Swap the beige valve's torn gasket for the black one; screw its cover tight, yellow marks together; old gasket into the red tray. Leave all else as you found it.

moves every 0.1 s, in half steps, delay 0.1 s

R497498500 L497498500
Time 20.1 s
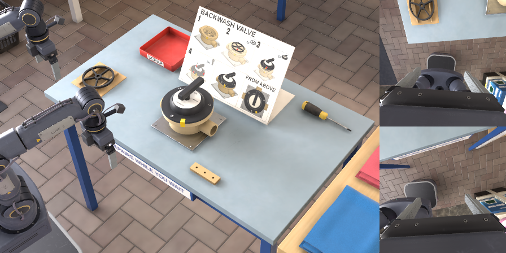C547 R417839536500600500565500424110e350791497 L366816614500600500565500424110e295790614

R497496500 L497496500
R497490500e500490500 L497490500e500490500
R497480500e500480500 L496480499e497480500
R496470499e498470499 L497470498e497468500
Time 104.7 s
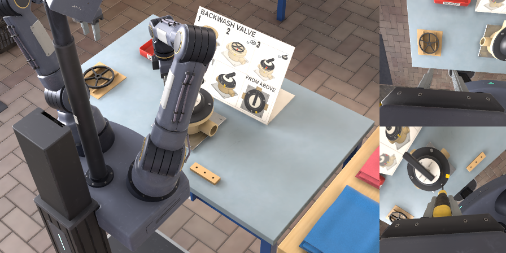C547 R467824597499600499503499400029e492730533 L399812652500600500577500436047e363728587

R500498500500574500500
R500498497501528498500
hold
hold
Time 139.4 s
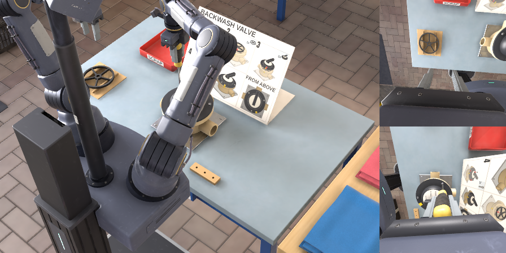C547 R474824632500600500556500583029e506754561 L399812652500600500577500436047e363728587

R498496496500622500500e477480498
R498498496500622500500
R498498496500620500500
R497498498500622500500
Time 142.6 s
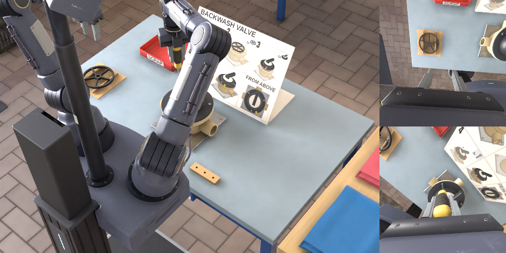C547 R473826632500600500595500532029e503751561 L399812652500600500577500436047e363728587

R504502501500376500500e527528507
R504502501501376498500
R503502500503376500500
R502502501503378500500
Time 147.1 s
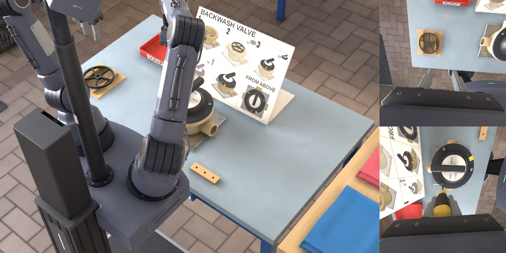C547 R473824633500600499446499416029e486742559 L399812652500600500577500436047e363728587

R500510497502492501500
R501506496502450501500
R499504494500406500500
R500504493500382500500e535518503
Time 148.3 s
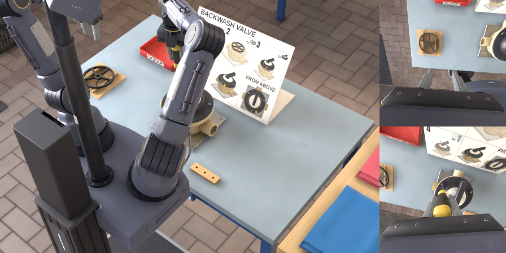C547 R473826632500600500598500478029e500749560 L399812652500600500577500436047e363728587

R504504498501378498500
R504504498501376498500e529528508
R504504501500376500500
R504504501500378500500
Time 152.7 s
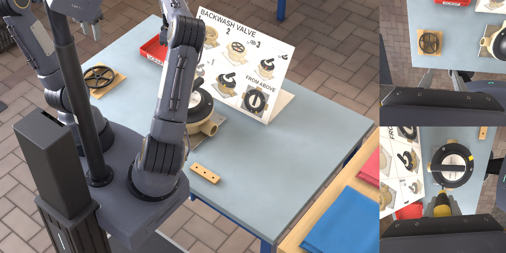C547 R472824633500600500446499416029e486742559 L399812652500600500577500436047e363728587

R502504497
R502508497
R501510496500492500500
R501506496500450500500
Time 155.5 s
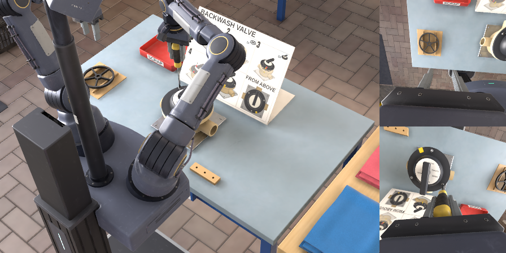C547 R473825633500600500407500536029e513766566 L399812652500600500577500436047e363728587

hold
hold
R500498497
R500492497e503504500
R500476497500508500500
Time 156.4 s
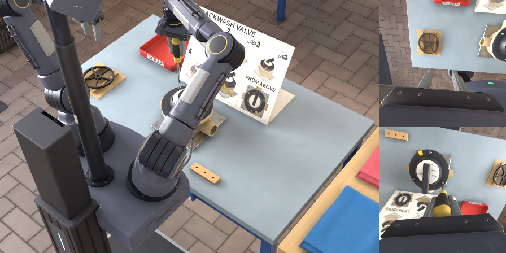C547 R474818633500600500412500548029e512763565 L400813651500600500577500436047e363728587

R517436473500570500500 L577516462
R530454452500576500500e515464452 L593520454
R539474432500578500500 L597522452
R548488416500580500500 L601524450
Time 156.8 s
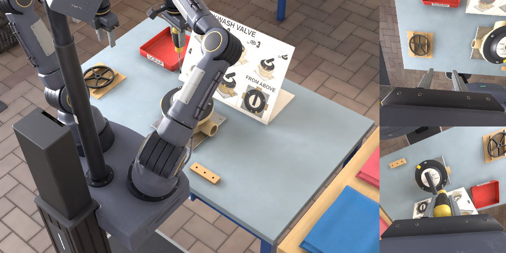C547 R477805628500600500446500584029e511754557 L415816645500600500577500436047e366728591

R553494407499584502500 L601524450
R554496401497588500500 L601524450
R554496401497588500500 L600524451
R554498401498588499500 L600524451
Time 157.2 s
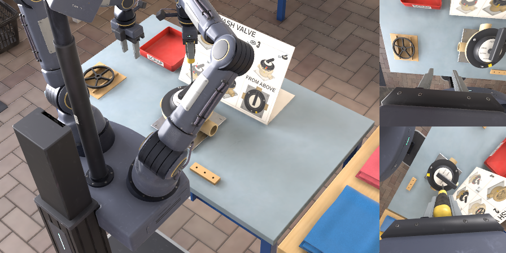C547 R486804612500600500496500600029e516745537 L433821636500600500577500436047e376727598

R554498401500586500500e479462389 L600522451
R553498403500586500500 L600522451
R553496403500586500500 L598524453
R553496403498588499500 L597526454
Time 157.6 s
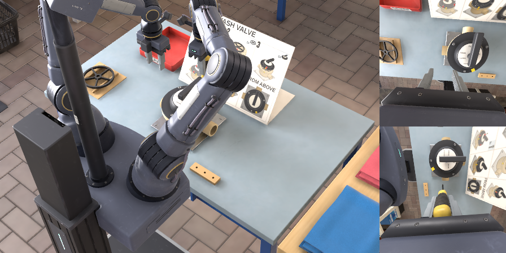C547 R498803592500600500557500582029e512736512 L455826626499600500577500436047e393729605

R552498402497588500500 L592526455
R552498404497588500500 L574534462
R552496404500588500500 L556546471
R551496403500588500500 L531558485
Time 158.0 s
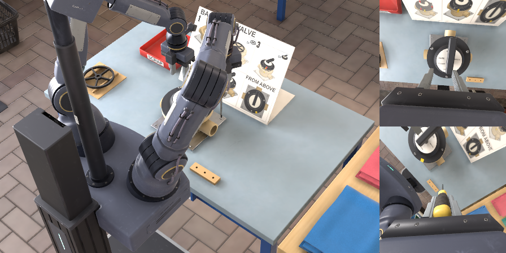C547 R511803569499600500597501523029e496729494 L477833616499600500577501436047e411733607

R548496406498584499500 L511562495
R546498412498580499500 L500558500
R542498422498572499500 L498546499
R532498439498554499500 L498530499
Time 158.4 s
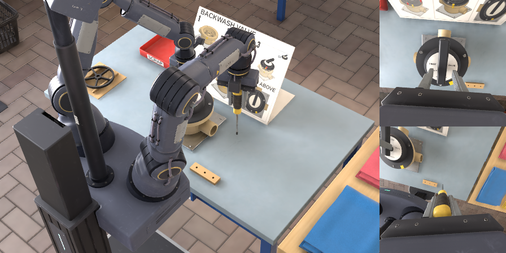C547 R522803549499600500592501461029e479726486 L481846614500600500577500436047e421737609

R520498462498534499500 L497514500501500498460
R507498483498516499500 L497504500500500500460
L498500499500500500460
R498498499500500500500 L498498499500500500460
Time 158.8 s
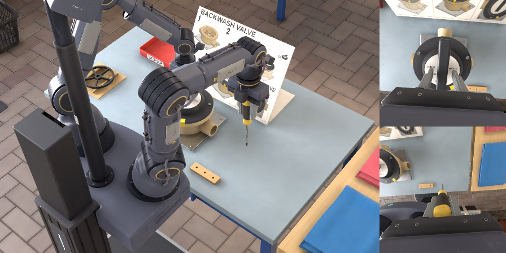C547 R528803540500600500577500436029e475726486 L481850614500600500577500436041e423739610

hold
R498498499 L500498497
hold
hold
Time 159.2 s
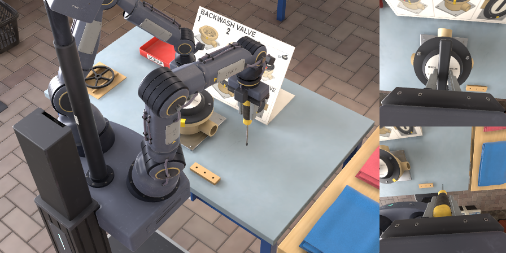C547 R528803540500600500577500436029e475726486 L481850614500600500577500436024e423739610

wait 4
R496500499
hold
R497498500
hold
hold
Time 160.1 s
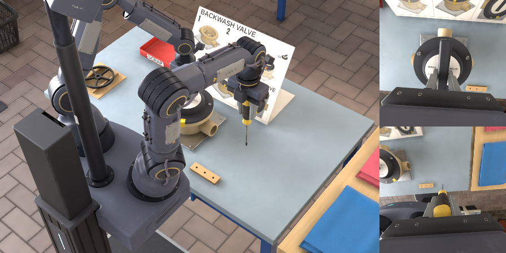C547 R527803541500600500577500436029e475726486 L481850614500600500577500436024e423739610

hold
L498494499
L498490499
L498486499
L498486499
L498490499
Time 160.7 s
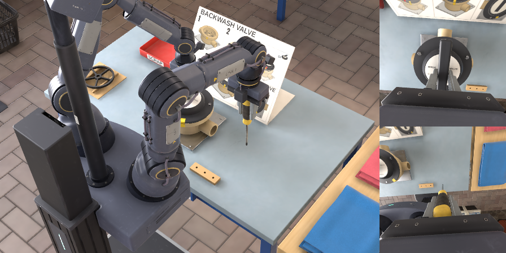C547 R527803541500600500577500436029e475726486 L481849614499600500577501436024e423738609

L498494499
hold
hold
L498488499
L498478499
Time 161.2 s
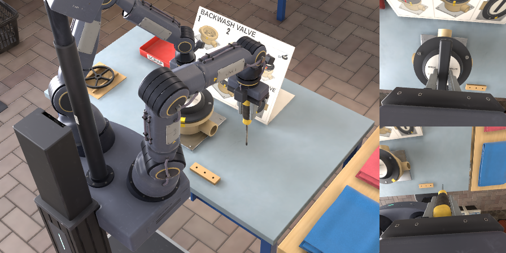C547 R527803541500600500577500436029e475726486 L481848614499600500577501436024e422738609

L496466499
L490456503
L477454511
L456464520
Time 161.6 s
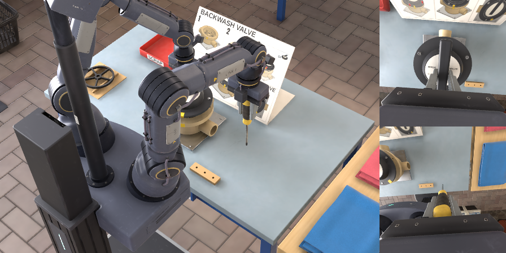C547 R527803541500600500577500436029e475726486 L481842614500600500577500436024e419736608

L430480531
L413492541
L404498547
L402502547
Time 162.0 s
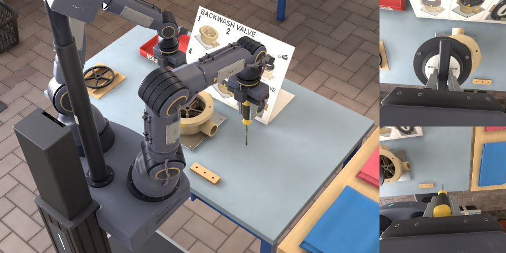C547 R527803541500600500577500436029e475726486 L465838622500600500577500436024e406732608

L402502547
L403502546
L400502546
L403504546
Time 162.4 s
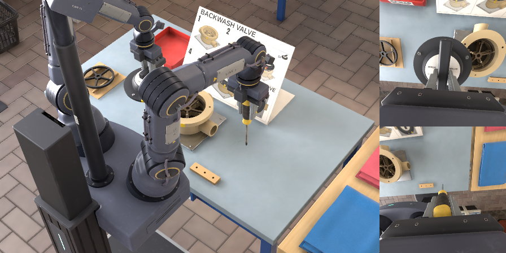C547 R527803541500600500577500436029e475726486 L447839630500600500577500436024e392730608

L411510541
L425522535
L449542522500500500500
L473558510
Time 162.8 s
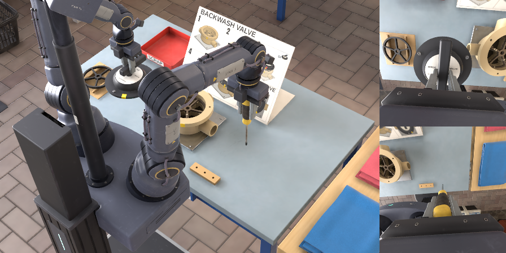C547 R527803541500600500577500436029e475726486 L429842639500600500577500436024e383730606

L488572503
L497574500
L500572497
L500562497
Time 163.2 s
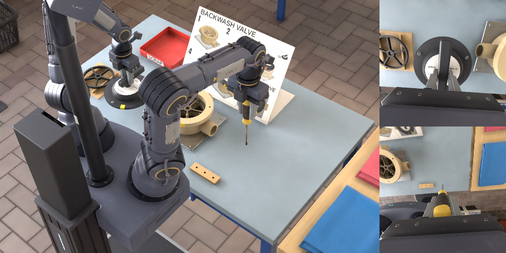C547 R527803541500600500577500436029e475726486 L425860641500600500577500436024e390734615

L498546496
L500532497
L498516499
L498506499
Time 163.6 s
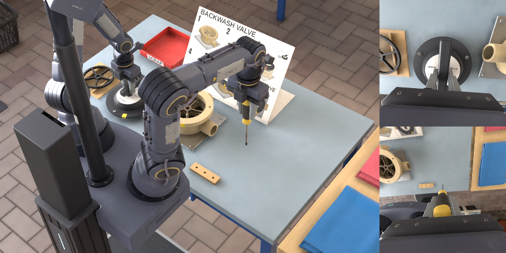C547 R527803541500600500577500436029e475726486 L425870641500600500577500436024e398739623

hold
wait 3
L498500499500500500522
hold
hold
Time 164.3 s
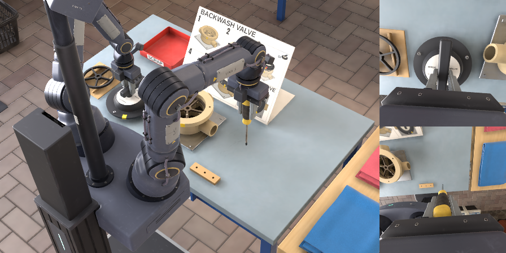C547 R527803541500600500577500436029e475726486 L425870641500600500577500436024e399740623

hold
hold
hold
L500492497
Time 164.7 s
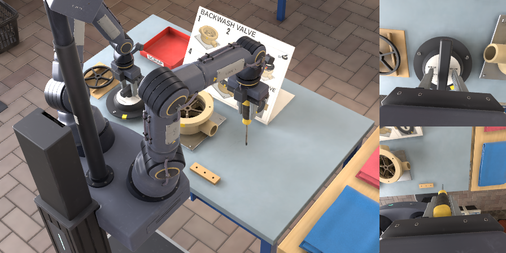C547 R527803541500600500577500436029e475726486 L425870641500600500577500436046e399740624

L500482497
L501464498
L501444498
L515438493500500500472
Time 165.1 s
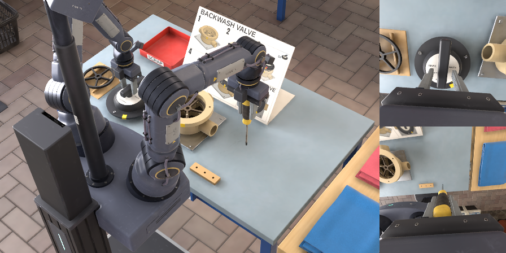C547 R527803541500600500577500436029e475726486 L425867641500600500577500436046e396738621

L533444485
L558460478
L580476469
L591490463
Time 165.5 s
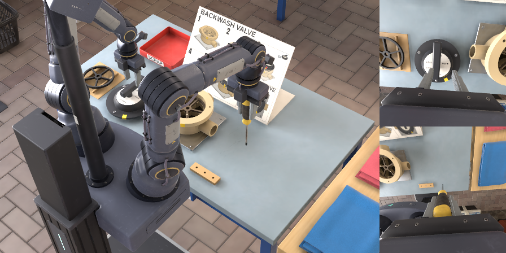C547 R527803541500600500577500436029e475726486 L432855638500600500577500436044e393733614

L598496460
L598498460
L598496460
L595496461
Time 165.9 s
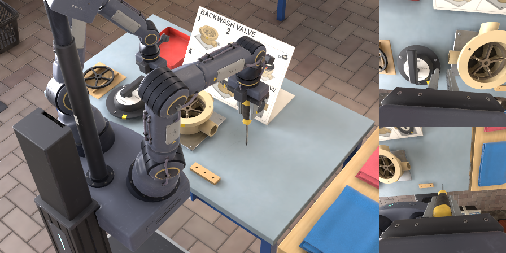C547 R527803541500600500577500436029e475726486 L453854631500600500577500436018e406735614

L598496460
L591498463
L585498465
L570498472
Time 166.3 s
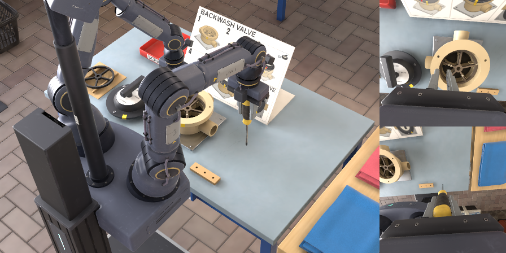C547 R527803541500600500577500436029e475726486 L473854623499600500577500436018e420739612

L546498481
L525498489
L508498496
hold
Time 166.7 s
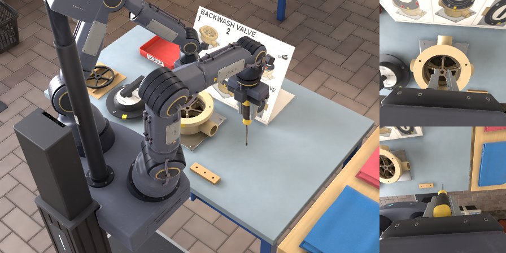C547 R527803541500600500577500436029e475726486 L485853618499600500577500436018e428742610

hold
hold
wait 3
L496498502
hold
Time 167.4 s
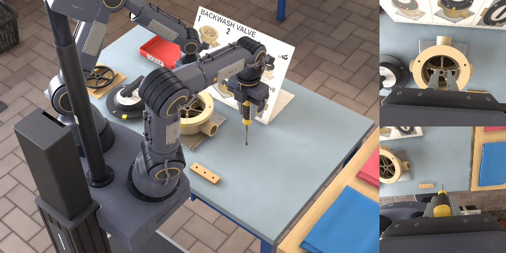C547 R527803541500600500577500436029e475726486 L485853618500600500577500436018e428742610

hold
hold
L497508500
L494520501
L494538501
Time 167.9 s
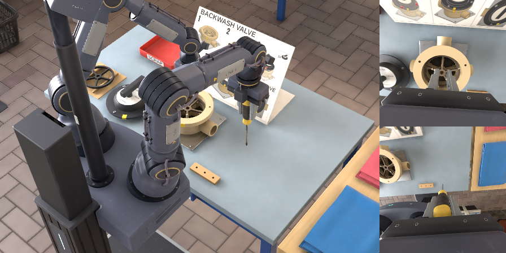C547 R527803541500600500577500436029e475726486 L485854619500600500577500436018e428742610

L494550501
L496552499
L497546500
L498532499
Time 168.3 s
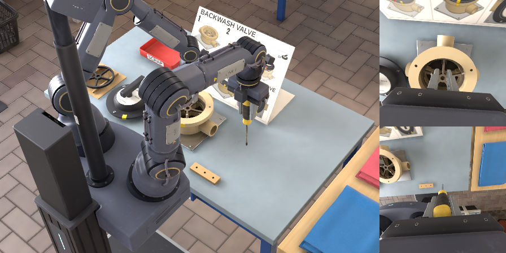C547 R527803541500600500577500436029e475726486 L484863619500600500577500436018e433746612

L498516499
hold
hold
L498498499501500498482
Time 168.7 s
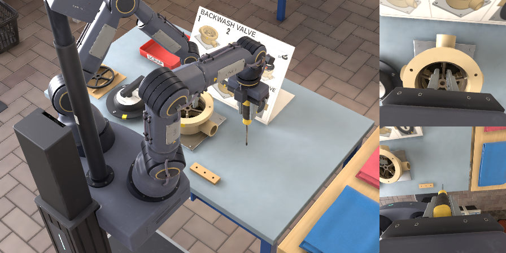C547 R527803541500600500577500436029e475726486 L484868619500600500577500436018e436748612

hold
hold
hold
hold
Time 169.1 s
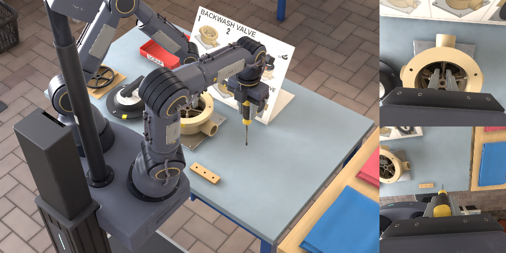C547 R527803541500600500577500436029e475726486 L484868619500600500577500436017e436748612

hold
L497500500
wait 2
L497494500
L497488500
L497474500
